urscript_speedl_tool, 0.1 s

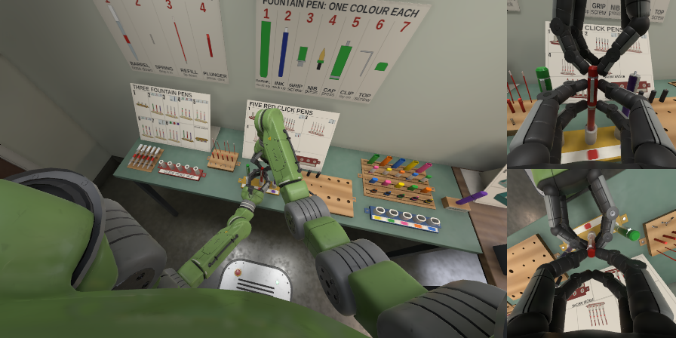R 49 690 439, 0 100 0, -81 0 59, 9, tips 18 -12 146, 18 13 146, -18 6 144, -18 -5 144. L 36 738 422, 36 2 93, 93 0 -36, 10, tips 19 14 146, 18 -12 146, -18 -13 146, -18 14 146. Base. Camera 840, 0 86 52, 100 0 0

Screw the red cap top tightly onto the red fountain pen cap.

speedl(in_tool([0.002, -0.007, -0.004, 0.00, 0.00, 0.31]), a=5) # right
rq_move(255) # right
set_thumb([0.000, -0.046, 0.016]) # right
set_index([-0.005, 0.060, 0.020]) # right
set_middle([0.000, 0.036, 0.011]) # right
set_ring([0.000, -0.036, 0.011]) # right
speedl(in_tool([0.000, 0.000, 0.000, 0.00, 0.00, 0.00]), a=5) # left
rq_move(255) # left
set_thumb([0.000, 0.000, 0.000]) # left
set_index([0.000, 0.000, 0.000]) # left
set_middle([0.000, 0.000, 0.000]) # left
set_ring([0.000, 0.000, 0.000]) # left
set_base([0.000, 0.000, 0.00])
